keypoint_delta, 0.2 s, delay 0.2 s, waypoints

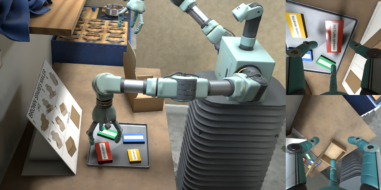R -18 627 1683, -25 96 -7, 93 26 24, 85, tips 0 -50 147, 44 25 147, -43 25 147. L -86 866 1093, 0 100 -1, -72 0 -69, 92, tips 0 55 147, 47 -27 146, -47 -27 147. Base. Camera 1787, 4 52 85, 100 -8 0

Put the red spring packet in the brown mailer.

R499500495500500500500499501t500500500i500500500m500500500 L499502496498501497504501504t500500500i500499500m499500499 B499500500
